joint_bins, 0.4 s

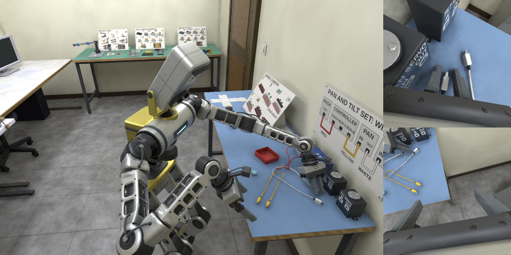R joints 57 53 -39 129 -114 86 32, 448 -164 994, 56 32 -77, 50 -87 0, 110. L joints 66 26 -60 45 -97 55 -35, 684 203 817, 46 -41 -79, -67 -74 0, 24. Torso joints 349. Base. Camera 551 -752 1627, -40 76 -51, 89 45 -2

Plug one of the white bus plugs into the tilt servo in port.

128 126 128 127 129 128 131 255 129 128 128 129 128 130 130 0 128 128 128 128
